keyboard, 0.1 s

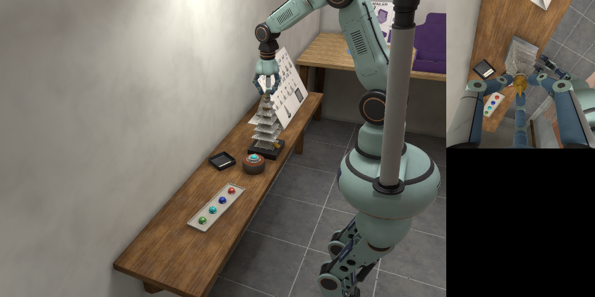R 143 680 1459, 0 100 0, 86 0 -51, 30, tips 0 -24 146, 20 11 146, -20 11 146. Base. Camera 961, -3 54 84, 100 5 0

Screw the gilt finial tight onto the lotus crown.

> q12 z3
